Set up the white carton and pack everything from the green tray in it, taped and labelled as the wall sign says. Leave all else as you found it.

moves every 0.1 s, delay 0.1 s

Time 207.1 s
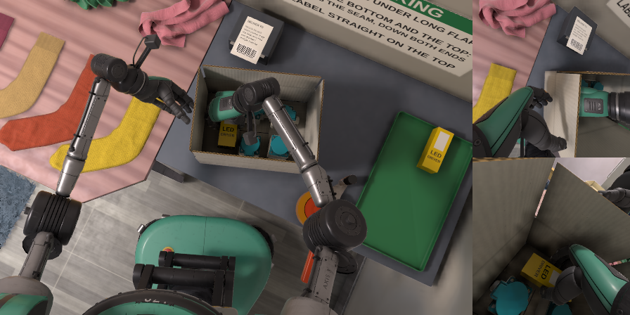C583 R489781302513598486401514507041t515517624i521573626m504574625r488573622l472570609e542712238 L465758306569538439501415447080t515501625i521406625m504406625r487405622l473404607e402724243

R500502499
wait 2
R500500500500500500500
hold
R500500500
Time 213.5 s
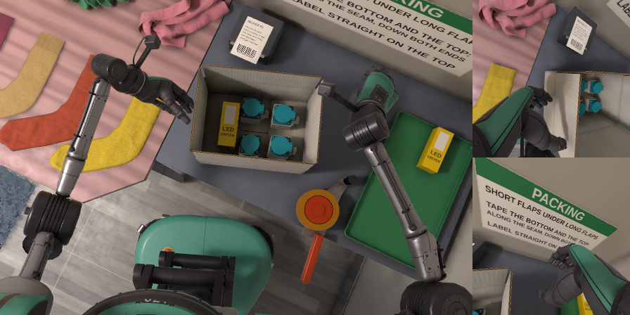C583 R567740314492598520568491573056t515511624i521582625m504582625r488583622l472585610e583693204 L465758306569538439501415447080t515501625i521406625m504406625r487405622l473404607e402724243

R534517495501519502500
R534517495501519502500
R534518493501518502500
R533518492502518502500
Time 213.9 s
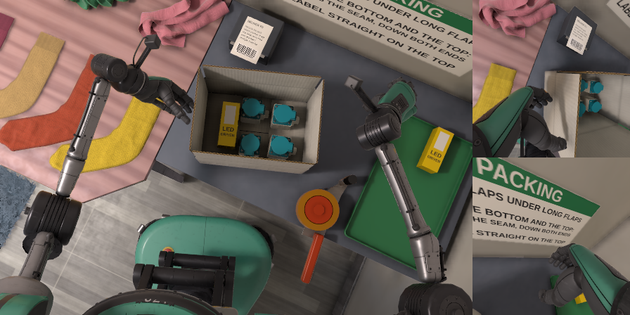C583 R582748312494597524585493552056t515511624i521582625m504582625r488583622l472585610e582695204 L465758306569538439501415447080t515501625i521406625m504406625r487405622l473404607e402724243

R533519491502519501500
R533520490501519502500
R533519489501519502500
R533520487501518502500
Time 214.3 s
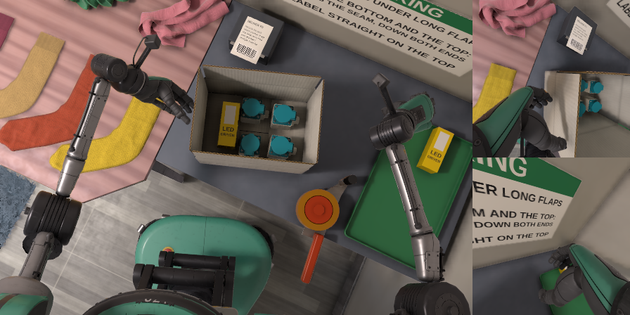C583 R595755309497596527595494529056t515511624i521582625m504582625r488583622l472585610e581698204 L465758306569538439501415447080t515501625i521406625m504406625r487405622l473404607e402724243

R533520486501518502500
R533520484501519501500e497503505
R531520483500519501500e496504506
R531520482500519502500
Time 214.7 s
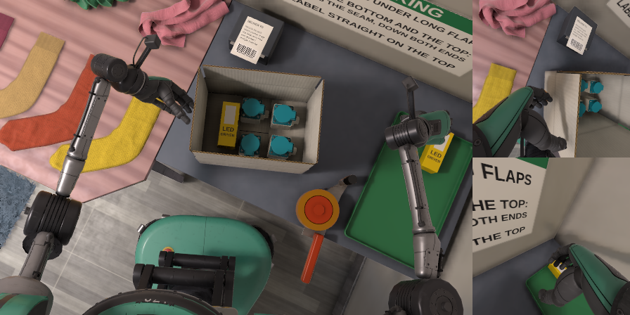C583 R609764303502596528600497502056t515511624i521582625m504582625r488583622l472585610e580700205 L465758306569538439501415447080t515501625i521406625m504406625r487405622l473404607e402724243

R531521480501519502500
R531521479501519501500
R530521477500518501500
R526519478500516501500
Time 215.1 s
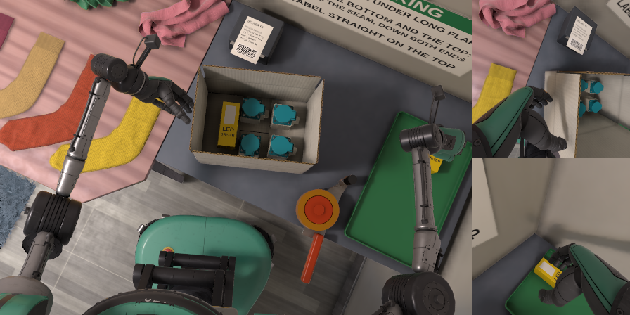C583 R624774294508596527596501471056t515511624i521582625m504582625r488583622l472585610e577704208 L465758306569538439501415447080t515501625i521406625m504406625r487405622l473404607e402724243

R516511486500510501500
R505503496500504500500
hold
hold
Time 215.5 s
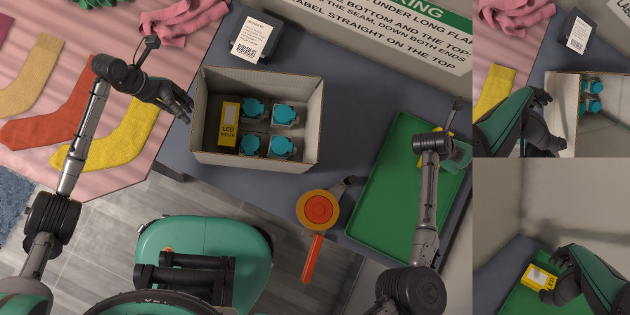C583 R630778289510596527591502459056t515511624i521582625m504582625r488583622l472585610e575705210 L465758306569538439501415447080t515501625i521406625m504406625r487405622l473404607e402724243

hold
R500501500
R501510500t500499500i500501500m500501500r500501500l500501500
R501519500
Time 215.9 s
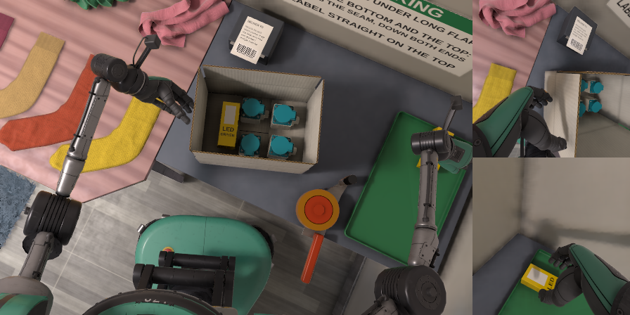C583 R630779289510596527591501459056t515511624i521582625m504582625r488583622l472585610e575706211 L465758306569538439501415447080t515501625i521406625m504406625r487405622l473404607e402724243

R500522500
R500519501
R501516501
R501513500
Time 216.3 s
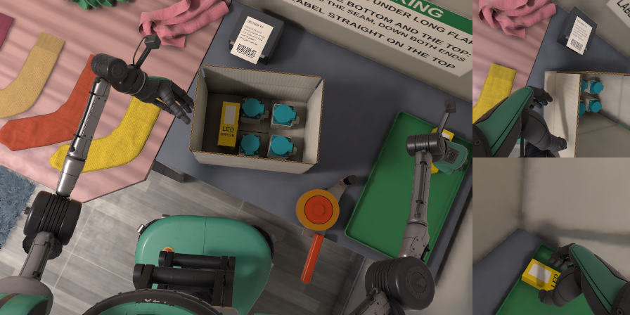C583 R631788290510596526591502459058t515510624i521583625m504583625r488584622l472586610e570709215 L465758306569538439501415447080t515501625i521406625m504406625r487405622l473404607e402724243

R500508499
R499503499
hold
hold
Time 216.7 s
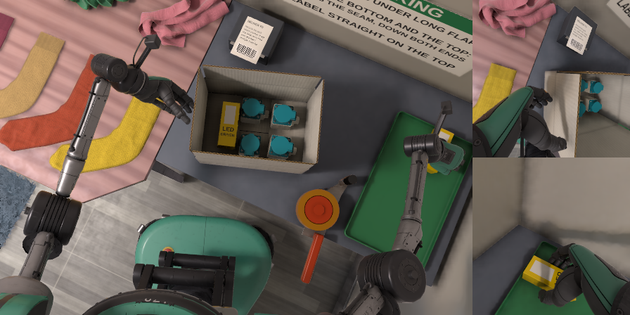C583 R631791290510596527591502459058t515510624i521583625m504583625r488584622l472586610e569710216 L465758306569538439501415447080t515501625i521406625m504406625r487405622l473404607e402724243

Rt500503500i500497500m500497500r500497500l500498500
Rt500505500i500495500m500495500r500495500l500496500
Rt500505500i500495500m500495500r500495500
Rt500504500i500495500m500495500r500495500l500497500
Rt500504500i500495500m500495500r500495500l500497500
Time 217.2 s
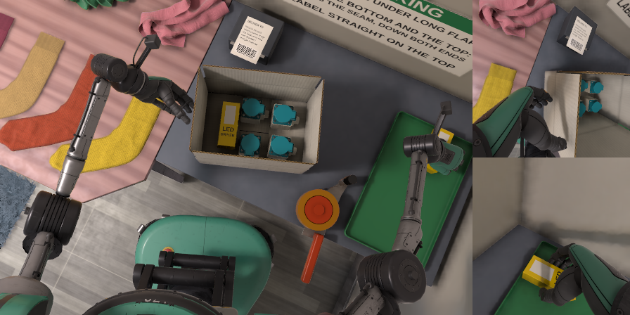C583 R631791289510596526591501459049t515514625i521578625m504578625r488579622l472582610e569710216 L465758306569538439501415447080t515501625i521406625m504406625r487405622l473404607e402724243

Rt500504500i500495500m500495500r500495500l500497500
Rt500504500i500495500m500495500r500495500l500497500
Rt500499500i499500500m500498500r500495500l500497500
Rt500504499i500499499m500500499r500495500l500492500
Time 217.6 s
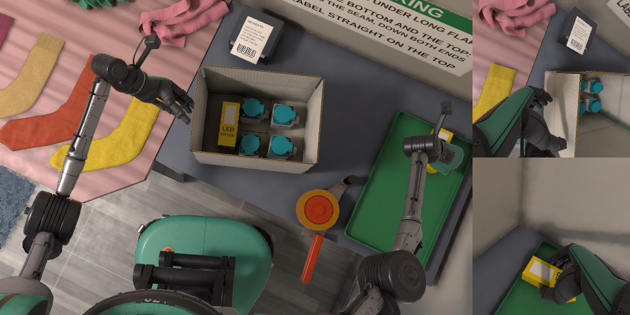C583 R631791289510596526591501459042t515516625i521574626m504573626r488573622l472579610e569710216 L465758306569538439501415447080t515501625i521406625m504406625r487405622l473404607e402724243

Rt500510498i500497499m500499499r500499500
R500499500i500496499r500499500
R500494500m500498500
R500487500i500495500
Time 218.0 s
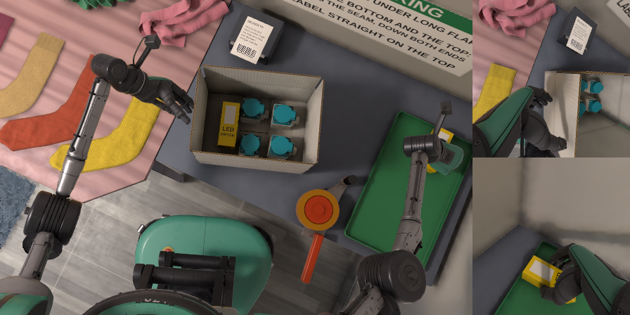C583 R631790290510596526591501459041t516518624i521574625m504574625r487572622l472572610e569710215 L465758306569538439501415447080t515501625i521406625m504406625r487405622l473404607e402724243

R500479500r500498499
R500473500
R499471500
R499474500
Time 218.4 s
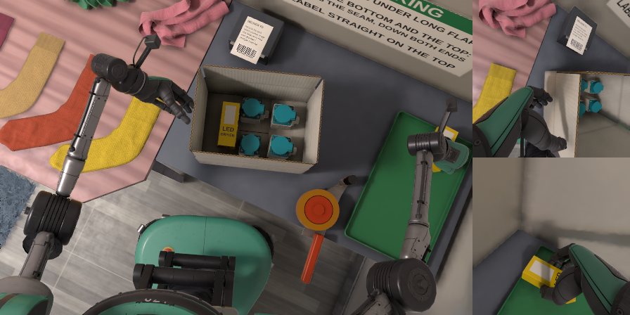C583 R631781290510596527591501459041t516518624i521574626m504573625r487572622l472572610e574706211 L465758306569538439501415448080t515501625i521406625m504406625r487405622l473404607e402724243

R500484500e507490495
R500494500
hold
hold
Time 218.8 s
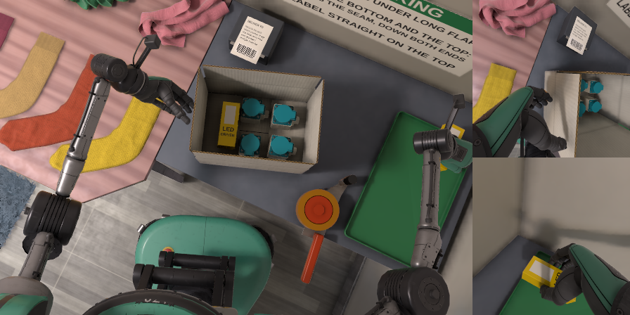C583 R631776289510596526591501459041t516518624i521574626m504573625r487572622l472572610e576704209 L465758306569538439501415447080t515501625i521406625m504406625r487405622l473404607e402724243

R485488499500492500500
R470477498500484500500
R463472496500481500500
R462473496500480500500
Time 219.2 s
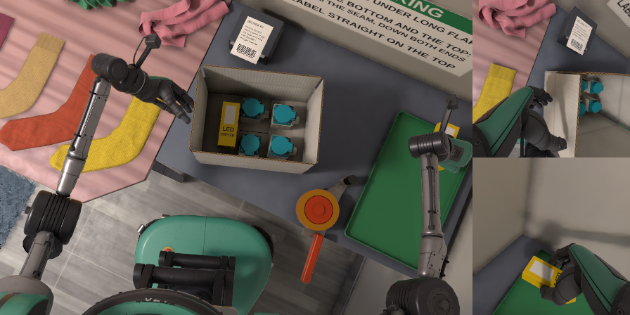C583 R622770289507596528596501473041t516518624i521574626m504573625r487572622l472572610e582698200 L465758306569538439501415448080t515501625i521406625m504406625r487405622l473404607e402724243

R462474498500480500500
R462475500499480500500
R462476500499481500500
R463476500500481501500
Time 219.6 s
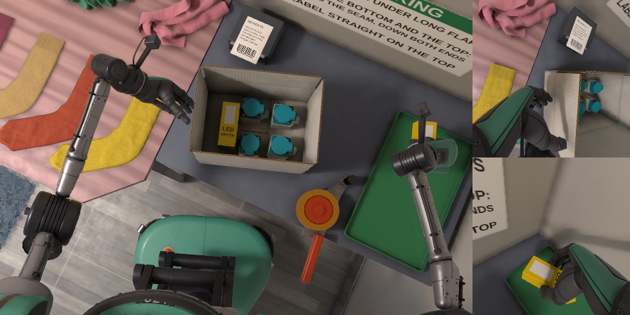C583 R606759288500596528600500501041t516518624i521574626m504573625r487572622l472572610e587688191 L465758306569538439501415448080t515501625i521406625m504406625r487405622l473404607e402724243

R463476500500480501500
R462477500500480500500
R462478501500481500500
R463479502499481500500
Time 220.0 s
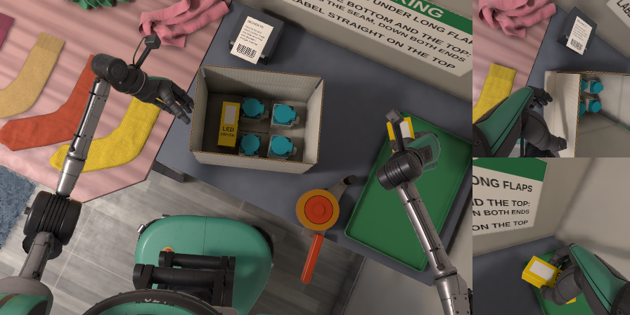C583 R590750288492596527596500529041t516518624i521574626m504573625r487572622l472572610e589680187 L465758306569538439501415447080t515501625i521406625m504406625r487405622l473404607e402724243

R464480503499481500500
R464480504500481500500t499508499m500497499r501499500
R464481503500481500500
R464482503500480500500
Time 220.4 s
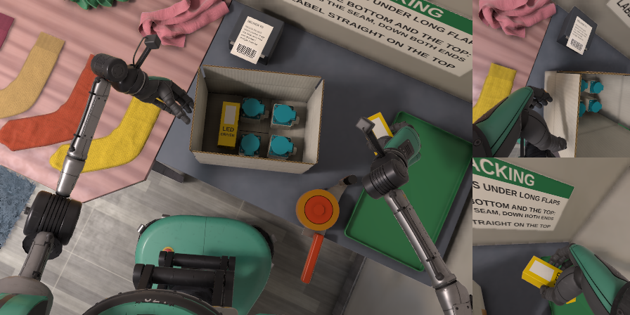C583 R574741289486596523584500555041t515518624i521574626m504573625r488572622l472572610e589676185 L465758306569538439501415448080t515501625i521406625m504406625r487405622l473404607e402724243

R464483503500480500500
R465483504500481500500
R466484505499481500500
R466486505499481501500
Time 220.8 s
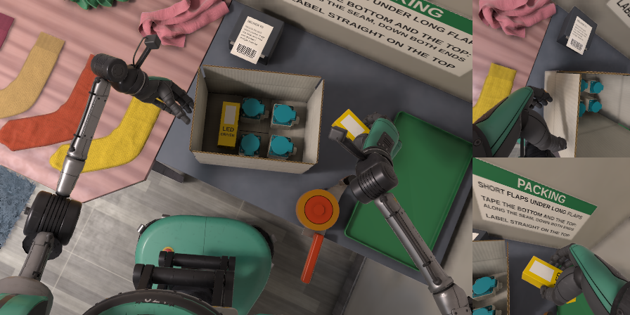C583 R559734290480597517565499576041t515518624i521573626m504573625r488572622l472572610e589676186 L465758306569538439501415447080t515501625i521406625m504406625r487405622l473404607e402724243

R466486505500481501500
R467487504500481500500
R467488505500481500500
R467488505500481500500
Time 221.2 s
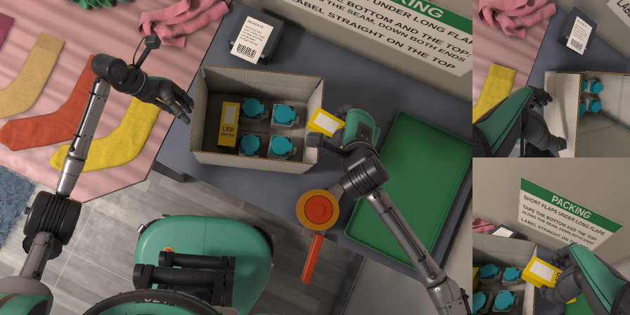C583 R544728291476597510541500591041t515518624i521573626m504573625r488572622l472572610e588681190 L465758306569538439501415447080t515501625i521406625m504406625r487405622l473404607e402724243

R468489505500481500500e496512516
R470491505500481500500
R470491506500481500500
R471492506499481500500
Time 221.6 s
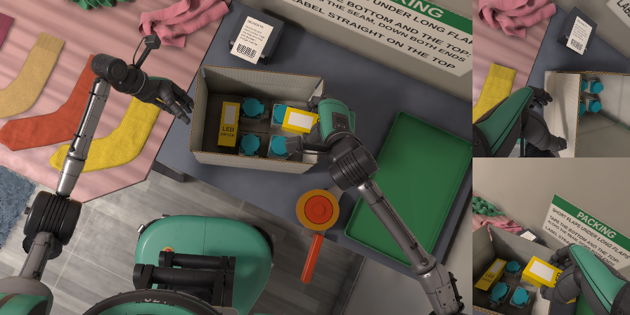C583 R531724293475597503514500599041t515518624i521573626m504573625r488572622l472572610e586687197 L465758306569538439501415447080t515501625i521406625m504406625r487405622l473404607e402724243

R471493506499482500500
R472494505500482500500
R473495505500481500500
R474496505500481500500
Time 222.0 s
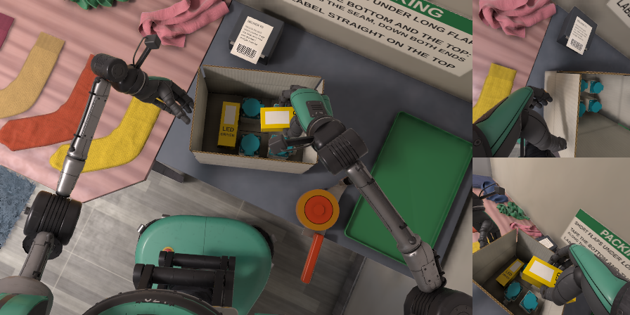C583 R518722295475597496486501599041t515518624i521573626m504573625r488572622l472572610e582693206 L465758306569538439501415447080t515501625i521406625m504406625r487405622l473404607e402724243

R475497505500481500500
R476497505500481500500
R477498505500481500500
R478500505500481500500
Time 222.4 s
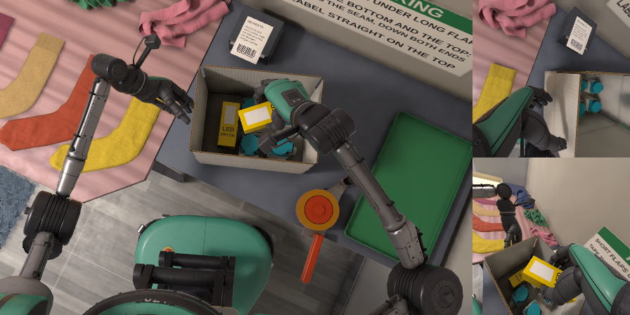C583 R508720297478597488458501591041t515518624i521573626m504573625r488572622l472572610e576698216 L465758306569538439501415447080t515501625i521406625m504406625r487405622l473404607e402724243

R479501505500482500500
R480501505500482500500
R482503504499481500500
R483503504499481500500
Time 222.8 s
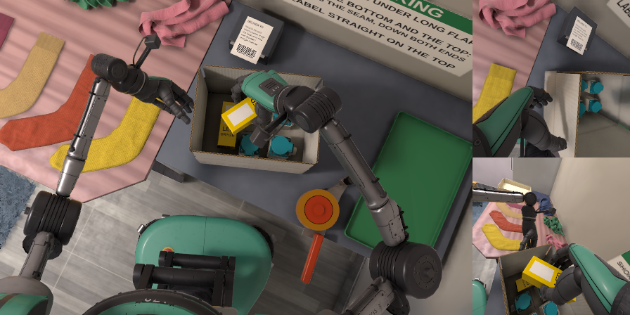C583 R499721299482597483435502576041t515518624i521573626m504573625r488572622l472572610e569700225 L465758306569538439501415447080t515501625i521406625m504406625r487405622l473404607e402724243

R484505504500481500500
R485506504500481500500
R487507503500482500500
R488507503500482500500
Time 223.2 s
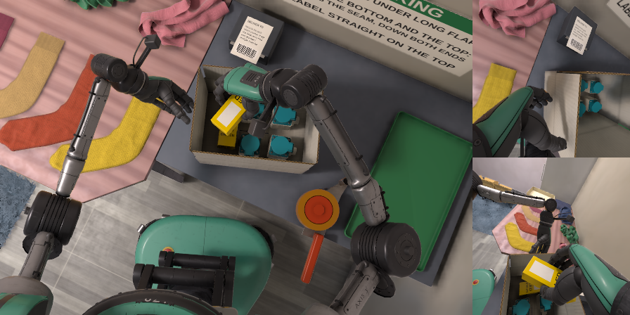C583 R493724301488597477416502554041t515518624i521573626m504573625r488572622l472572610e561701233 L465758306569538439501415447080t515501625i521406625m504406625r487405622l473404607e402724243

R490509503500481500500
R491509502500481500500
R493511502500481500500
R495513502500482500500
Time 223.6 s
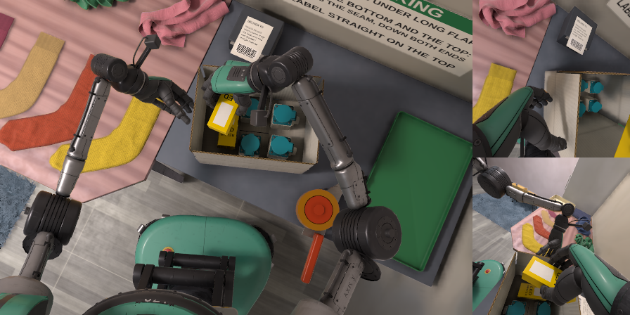C583 R489728302495597475404502529041t515518624i521573626m504573625r488572622l472572610e552701239 L465758306569538439501415447080t515501625i521406625m504406625r487405622l473404607e402724243

R496520501500484500500
R498528500500486499500
R499539500500492499500
R500546500e494511497
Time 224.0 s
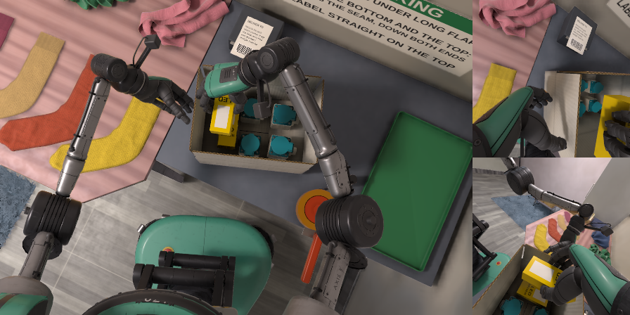C583 R488738302501597474400503507041t515518624i521573626m504573625r488572622l472572610e546703242 L465758306569538439501415447080t515501625i521406625m504406625r487405622l473404607e402724243

R501548500
R501546500t501508499i499495499r499499500l501499500
R500545499
R500541499
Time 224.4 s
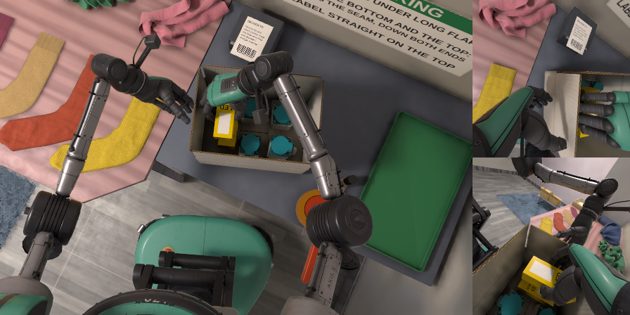C583 R488758302501596474400503507041t515518624i521573625m504573625r487572622l473571610e543709240 L465758306569538439501415447080t515501625i521406625m504406625r487405622l473404607e402724243

R500531500
R500520500
R500512500
R501509500
